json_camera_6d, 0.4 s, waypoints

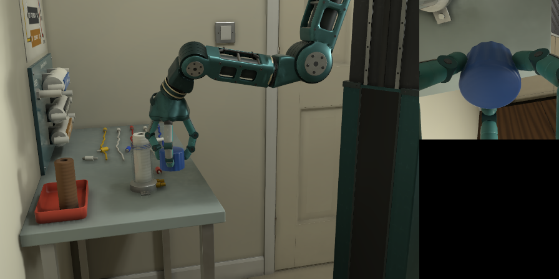R -91 41 1095, 2 96 27, 86 13 -49, 52, tips 0 -34 151, 31 18 151, -30 17 152. Base. Camera 440, -2 -96 -27
{"arm": {"position": [-0.091, 0.041, 1.095], "rotation": [0.510, -0.241, 0.826, 0.860, 0.125, -0.495], "gripper": 0.052, "thumb": [0.000, -0.034, 0.151], "index": [0.031, 0.018, 0.151], "middle": [-0.030, 0.017, 0.152]}, "base": [0.000, 0.000, 0.000]}

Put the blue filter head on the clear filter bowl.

{"arm": {"position": [-0.112, -0.051, 1.090], "rotation": [0.515, -0.240, 0.823, 0.857, 0.119, -0.501], "gripper": 0.037, "thumb": [0.000, -0.011, 0.142], "index": [0.001, 0.000, 0.137], "middle": [-0.001, 0.000, 0.138]}, "base": [0.001, 0.000, 0.001]}
